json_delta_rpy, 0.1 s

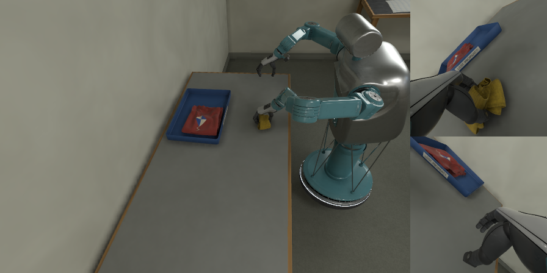R 540 -224 97, 0 1 -100, 100 1 0, 61, tips 15 9 124, 21 85 125, 4 84 125. L 528 126 15, 0 0 -100, -100 -1 0, 37, tips 15 -22 125, 21 -73 126, 4 -74 125. Base. Camera 509 1142 962, 25 -65 -72, -97 -23 -12

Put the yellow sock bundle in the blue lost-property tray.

{"left": {"grip": 0.13, "thumb": {"thumb_x": 1.0, "thumb_y": -13.1, "thumb_z": -4.0}, "index": {"index_x": -1.0, "index_y": 8.9, "index_z": -3.0}, "middle": {"middle_x": 0.0, "middle_y": 5.0, "middle_z": -2.0}}}
